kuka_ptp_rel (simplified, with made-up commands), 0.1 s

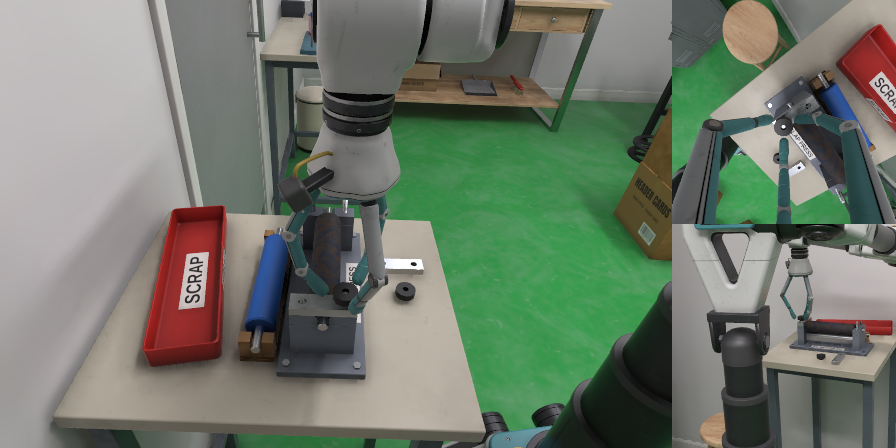R joints 68 31 -78 115 73 -98 157, 498 -39 117, 0 0 -100, 25 -97 0, 38, tips 0 -25 199, 22 12 200, -22 13 199. Torso joints 451. Camera 569 295 468, -14 -79 -60, -99 14 3

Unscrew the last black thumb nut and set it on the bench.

GRIP(37.5)
